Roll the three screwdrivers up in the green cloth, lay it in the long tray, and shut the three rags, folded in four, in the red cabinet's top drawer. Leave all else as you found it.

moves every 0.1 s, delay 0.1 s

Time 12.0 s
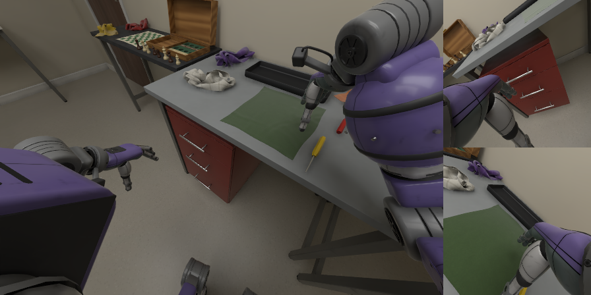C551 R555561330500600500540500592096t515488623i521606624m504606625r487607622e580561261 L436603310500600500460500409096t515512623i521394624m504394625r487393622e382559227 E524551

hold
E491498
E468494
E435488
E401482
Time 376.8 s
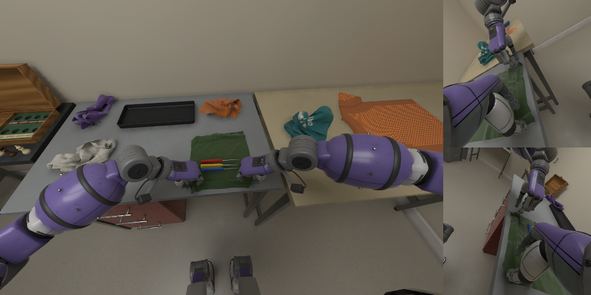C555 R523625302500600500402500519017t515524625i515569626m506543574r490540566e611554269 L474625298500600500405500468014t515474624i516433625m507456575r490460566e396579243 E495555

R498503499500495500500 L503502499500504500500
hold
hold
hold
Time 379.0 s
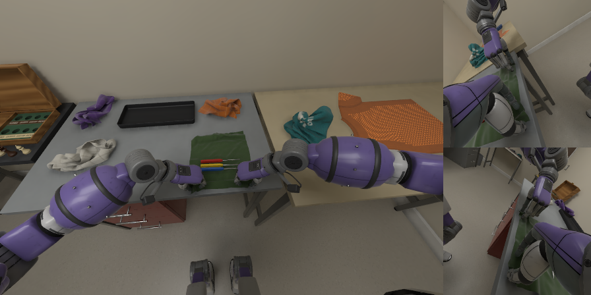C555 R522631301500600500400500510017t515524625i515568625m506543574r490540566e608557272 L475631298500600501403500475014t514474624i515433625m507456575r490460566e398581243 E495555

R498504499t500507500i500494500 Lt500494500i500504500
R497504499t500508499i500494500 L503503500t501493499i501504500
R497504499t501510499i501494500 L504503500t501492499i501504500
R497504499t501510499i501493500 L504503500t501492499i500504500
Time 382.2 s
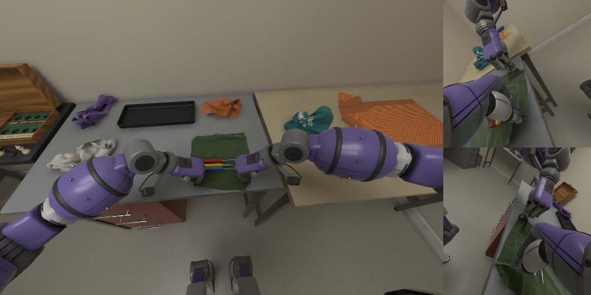C555 R519624303500600500400500509000t508549621i519538620m506544567r490541560e608555273 L477624301500600500403500475000t510460626i517451625m507455563r490457555e399580247 E495555

Rt506496502i500508503m500500502r500500501
Ri500508504
Rt505496502m500500499r500500499
Rr500500499
Ri501507503
Rt504496502
hold
Ri501506503
hold
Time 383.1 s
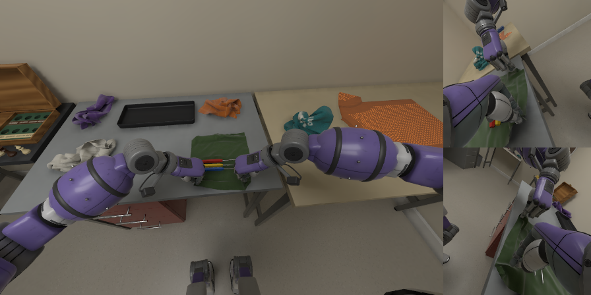C555 R519624303500600500400500509000t509549622i520542622m506544568r490541561e608555273 L477624301500600500403500475000t510460626i517451625m507455563r490457555e399580247 E495555

Rt503497501
Ri501504502
Ri501504502
Rt502497501
hold
Ri501503501
hold
Rt502497501
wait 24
Rt502498501
hold
hold
hold
hold
hold
Rt501497502i501503501m500500501
Rt499485504i501514504m499499511
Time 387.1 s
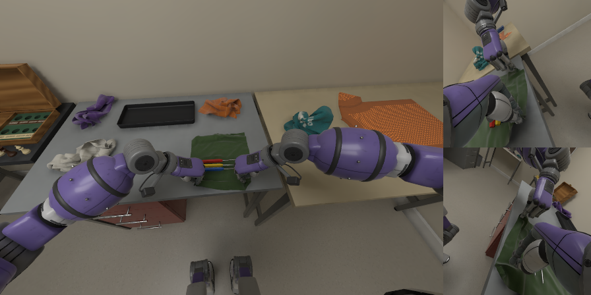C555 R519624303500600500400500509000t509547622i521545623m506544568r490541561e608555273 L477624301500600500403500475000t510460626i517451625m507455563r490457555e399580247 E495555

Rt496466505i502537507m498509537r500500502
Rt500460503i504547503m499537552r500499504
Rt504460497i503539498m500560541r500499505
Rt506471496i501523496m502552518
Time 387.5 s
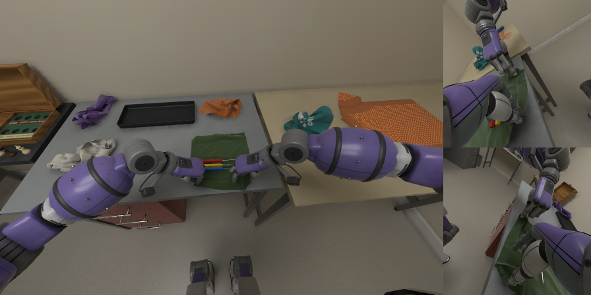C555 R519624303500600500400500509051t508511627i525588629m504565617r490540564e608555273 L477624301500600500403500475000t510460626i517451625m507455563r490457555e399580247 E495555

Ri500513496m502525503
Rt502492498m501509499
Ri499505498
Rt501499500
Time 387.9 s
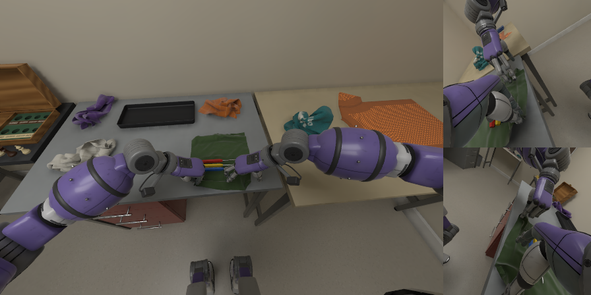C555 R519624303500600500400500509096t513488623i525602626m506605625r490540566e608555273 L477624301500600500403500475000t510460626i517451625m507455563r490457555e399580247 E495555

Rt501500500m500501500
Rt501509502i500499500m500495500
R500501499t501515502i500493500m500490501
R499502499t501515501i500492499m500488500
R499503498t500511500i500494499m500488500
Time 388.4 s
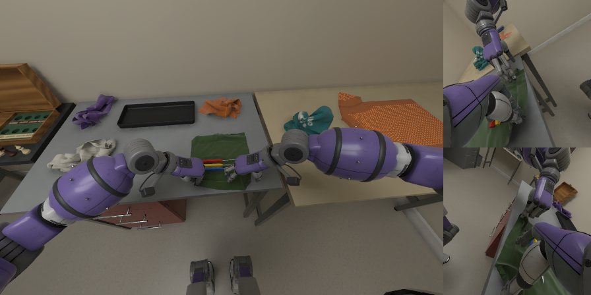C555 R519625303500600500400500509083t515499625i524596627m506599626r490540566e608555273 L477624301500600500403500475000t510460626i517451625m507455563r490457555e399580247 E495555

R499503497t500510500i500492499m500488500
R499503497t500512500i500489500m500488500
R499503497t500512500i500489500m500488500
R499503497t500510500i500488500m500488500
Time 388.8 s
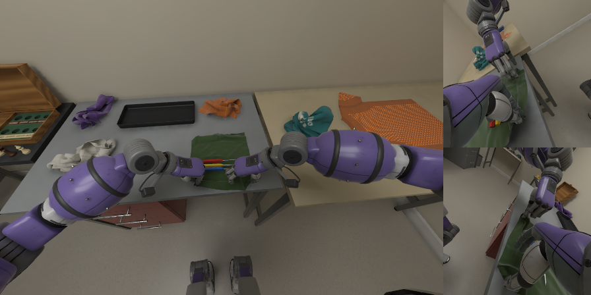C555 R519626302500600500400500509055t515513625i524584625m506583625r490540566e607556273 L477624301500600500403500475000t510460626i517451625m507455563r490457555e399580247 E495555

R499503497t500508500i500488500m500489500
R499502497t500503499i500497499m500498499
Rt500499500i500499500m500499500
Rt500499500i500499500
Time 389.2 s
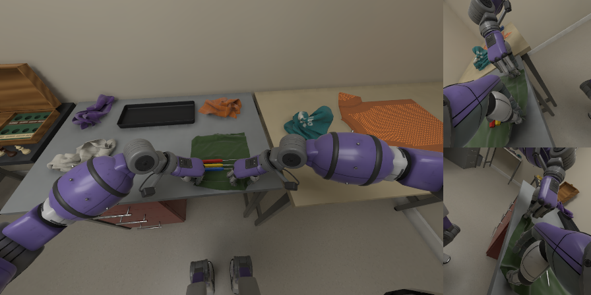C555 R518627301500600500400500509037t515522624i524574625m506573625r490540566e607557273 L477624301500600500403500475000t509460626i517450625m507455563r490457555e399580247 E495555

Rt501510498i499493499m500494499r500500499
Rt500503500i500497500m500497500r500501500
Rt500507499i500497500m500497499
Rt500497501i500501501m500501501r500500501
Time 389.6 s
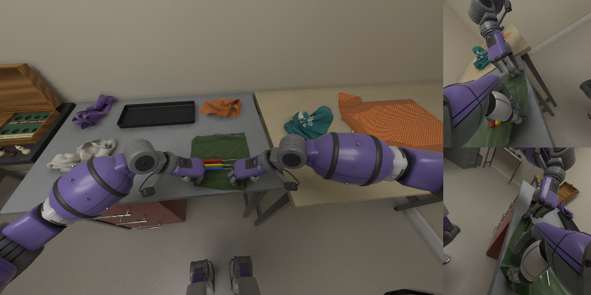C555 R518627301500600500400500509027t515527624i524569625m506569625r490541566e607557273 L477624301500600500403500475000t509460626i517450625m507455563r490457555e399580247 E495555

hold
Ri500501500
Rt500498500
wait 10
R500503500
R500505500
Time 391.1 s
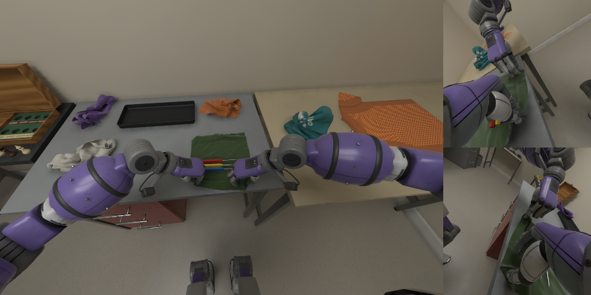C555 R518627301500600500400500509032t515523624i524570625m506570626r490540566e607557273 L477624301500600500403500475000t509460626i517450625m507455563r490457555e399580247 E495555

R500506499
R500507499
R500508500
R500508500
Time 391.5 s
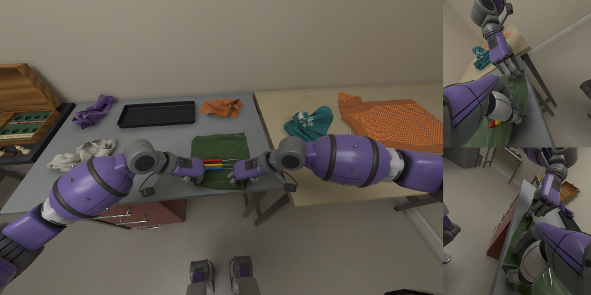C555 R518629301500600500400500510032t515523624i524570625m506570626r490540566e607558272 L477624301500600500403500475000t509460626i517450625m507455563r490457555e399580247 E495555

R500506500
R500504500
hold
R501503500
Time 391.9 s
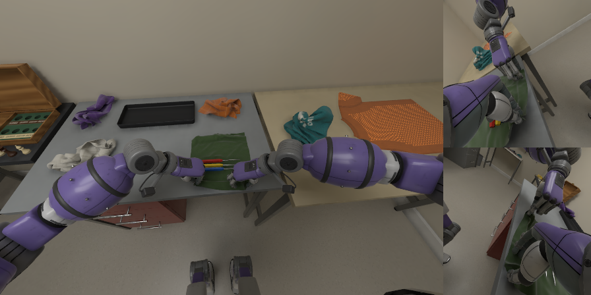C555 R518631301500600500400500509032t515523624i524570625m506570625r490540566e606559273 L477624301500600500403500475000t509460626i517450625m507455563r490457555e399580247 E495555

Rt500501500m500501500
hold
Rt500503500i500498500m500497500 L500500500
Rt500505500i500496500m500495500
hold
Rt500505500i500496500m500495500
Rt500505500i500496500m500495500
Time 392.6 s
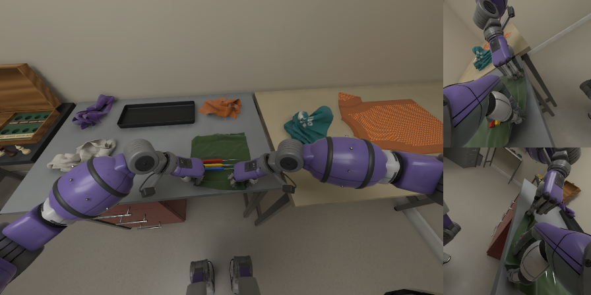C555 R518631301500600500400500509028t515524625i524567625m506566625r490540566e606559273 L477624301500600500403500475000t509460626i517450625m507455563r490457555e399580247 E495555

Rt500506500i500496500m500495500
Rt500507500i500495500m500495500
Rt500507499i500495500m500495500
Rt500509499i500495500m500495500
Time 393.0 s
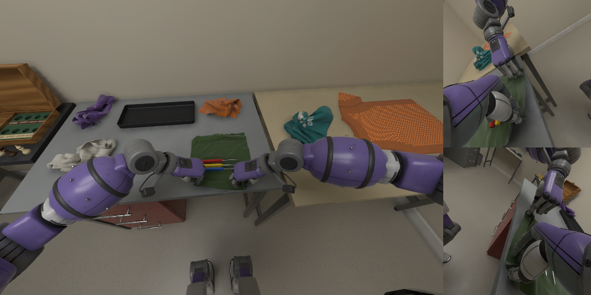C555 R518631301500600500400500510021t515526625i524562625m506560625r490540566e606559273 L477624301500600500403500475000t509460626i517450625m507455563r490457555e399580247 E495555

R499504500t500509499i500495500m500495500
Ri500495500m500495500
Rt500506500i500494500m500495500
Rt500506500i500494500m500495500
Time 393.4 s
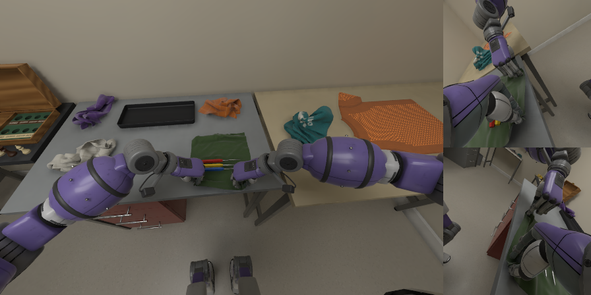C555 R518631301500600500400500509007t515533625i524557626m506554626r490540566e606559273 L477624300500600500403500475000t509460626i517450625m507455563r490457555e399580247 E495555

Rt500506500i500493500m500494500
Rt500507499i500493498
Rt500508499i499498499
Rt500509498i499497499m499496498r500500499
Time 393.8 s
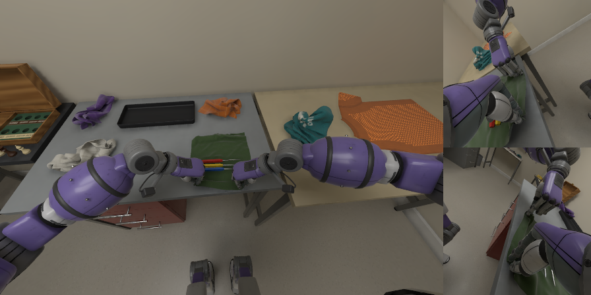C555 R518631301499600501400499509000t515537625i524549625m507549626r490540566e606559273 L477624301500600500403500475000t509460626i517450625m507455563r490457555e399580247 E495555

Rt501517494i498493497m499492495r500500497
Rt502525490i497489495m498488493
Rt502526489i496489495m498487493r500500497
Rr500500497
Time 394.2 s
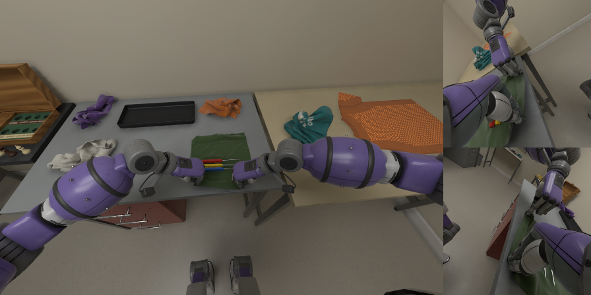C555 R518631301499600501400499509000t516538625i525548625m508549626r490540564e606559273 L477624300500600500403500475000t509460626i517450625m507455563r490457555e399580247 E495555

Rr500500497
Rr500500497
Rr500500497
hold
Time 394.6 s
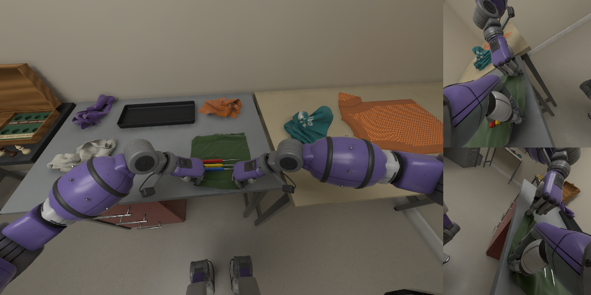C555 R518631301499600501400499509000t516538625i524549625m508549626r490540560e606559273 L477624301500600500403500475000t509460626i517450625m507455563r490457555e399580247 E495555

Rr500501498
Rr500501498
R501502499
R501500500r500501499
R501496501
R501493502r500501499
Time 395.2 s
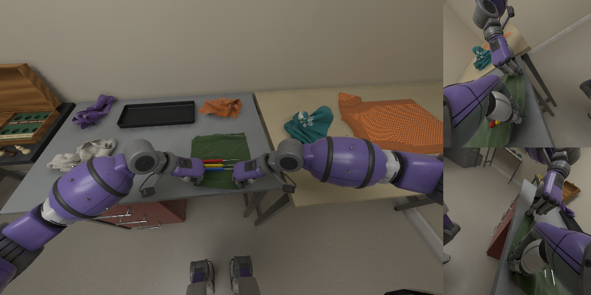C555 R518631301500600500400500509000t516538625i524549625m508549626r490542556e606559272 L477624300500600500403500475000t509460626i517450625m507455563r490457555e399580247 E495555

R500491502e501493504
R499491502
R499491503
R500492502
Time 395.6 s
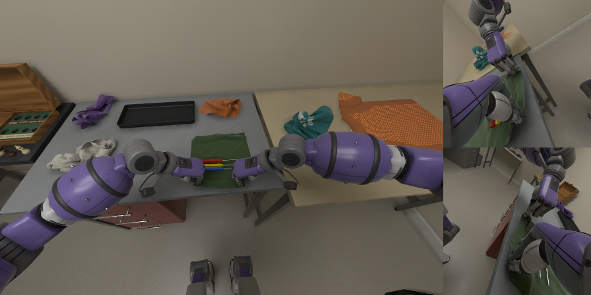C555 R518627302500600500400500509000t516538625i524549625m508549626r490543556e607556273 L477624300500600500403500475000t509460626i517450625m507455563r490457555e399580247 E495555

R500493502
R500495501
R500497501
hold
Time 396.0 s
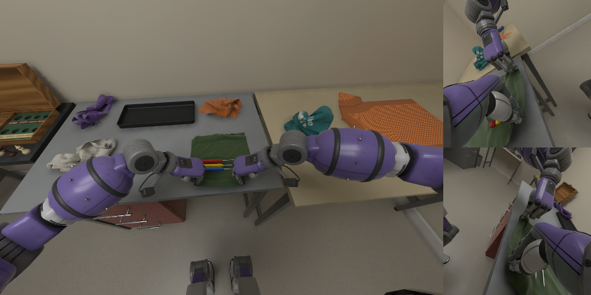C555 R518624302500600500400500509000t516538625i524549625m508549626r490543556e607555274 L477624300500600500403500475000t509460626i517450625m507455563r490457555e399580247 E495555

hold
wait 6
R501498503498500500500 L499497503497500500500
R501495506495500501500 L499494506495500501500
R502493510493500501500 L499491509493500501500
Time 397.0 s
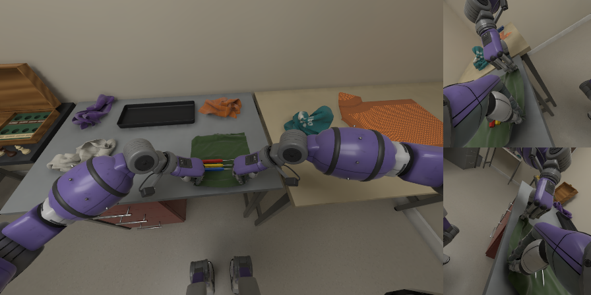C555 R518624303500600499400500509000t516538625i524549625m508549626r490543556e607555274 L477624301500600499403500475000t509460626i517450625m507455563r490457555e399580248 E495555

R502493512492500501500 L498491511492500502500
R501493513492500501500 L498492512492500502500
R500494513492500502500 L498494513492500502500
R500497514491500502500 L499497514491500502500
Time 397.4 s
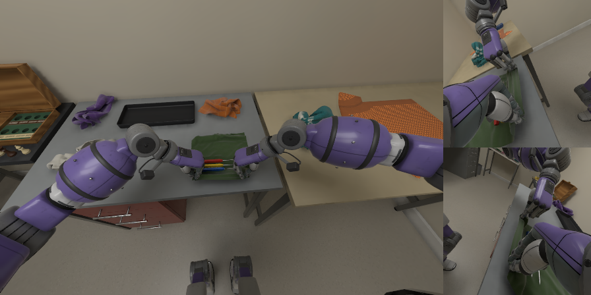C555 R519621307498599488400499510000t516538625i524549625m508549626r490543556e605554277 L476620305498599488403495475000t509460626i517450625m507455563r490457555e402579255 E495555

R500499514490500502500 L499498514491500502500
R500499514491500502500 L499499514491500502500
R499499515491500502500 L499499515491500502500
R499500515491500501500 L499499516491500502500
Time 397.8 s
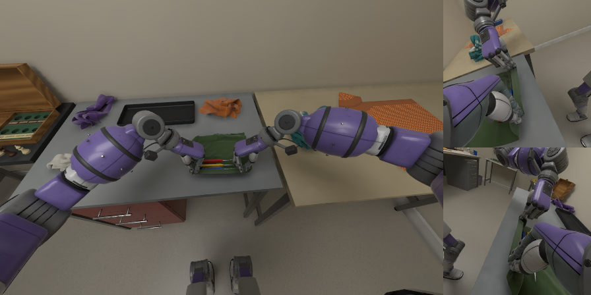C555 R518620312495597475401497510000t516538625i524549625m508549626r490543556e601555281 L476619310495597475404489476000t509460626i517450625m507455563r490457555e407578263 E495555

R499500515491500501500 L499500516491500502500
R500501514491500502500 L499502515490500502500
R500503514491500502500 L499503514490500502500
R499505514491500502500 L499506514491500502500
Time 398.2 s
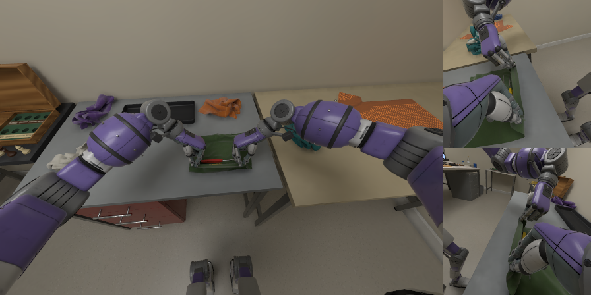C555 R518620318492592462401496510000t516538625i524549625m508549626r490543556e595558286 L475619316492592462404483478000t509460625i517451625m507455563r490457555e414576272 E495555

R499506514491500501500e480504513 L499507513492500502500
R500506511492500501500e482503511 L499507511493500502500
R500504508495500501500 L499505508495500501500
L500503504497500501500
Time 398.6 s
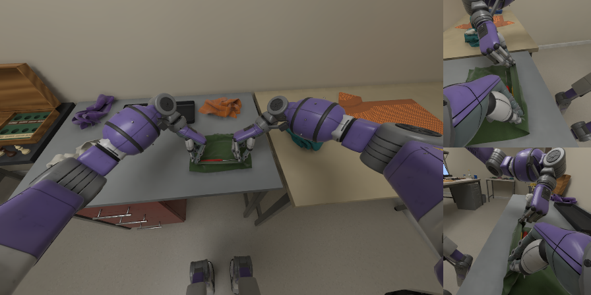C555 R518621323490586450401495511000t516538625i524549625m508549626r490543556e587560290 L475621321490586450404478481000t508459625i517451625m507455563r490457555e421574278 E495555

hold
R500500500500500499500
hold
hold
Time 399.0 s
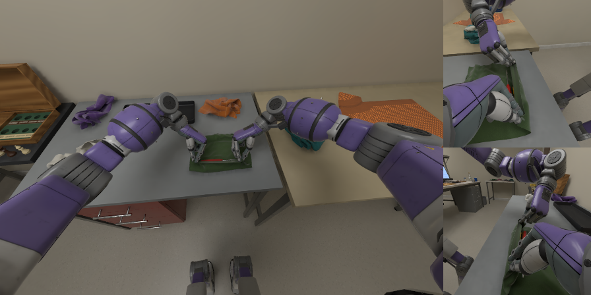C555 R518622324490585448401495511000t516538625i524549625m508549626r490543556e585561291 L475622322489585448405477481000t508459625i517451625m507455563r490457555e423573280 E495555

hold
hold
hold
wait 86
R500501501498500501500 L499501502499500500500
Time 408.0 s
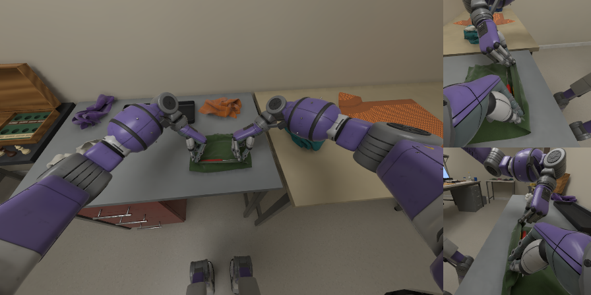C555 R517622324490585448401495511000t516538625i524549625m508549626r490543556e585561291 L475622322489585448405477481000t508459625i517451625m506455563r490457555e423573280 E495555

R500501503496500501500 L499501504497500501500
R500502505494500501500i496488495 L500502506495500501500
R500502506493500501500 L500503507494500501500
R499502506492500501500 L499504508494500501500
